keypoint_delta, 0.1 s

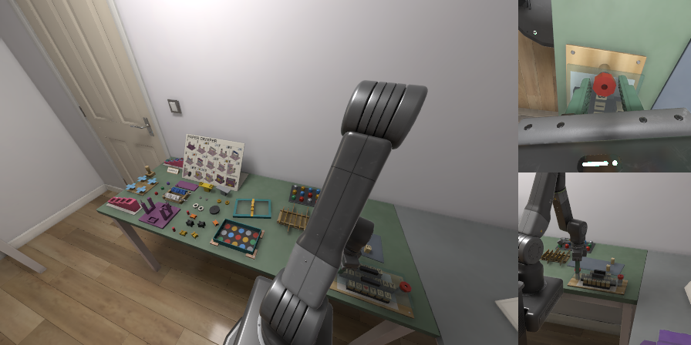R 303 681 317, 0 100 0, 10 0 100, 38. Base. Camera 751, 0 60 80, 100 0 0

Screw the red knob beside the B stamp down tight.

R500499499525501504473501497 B500500500
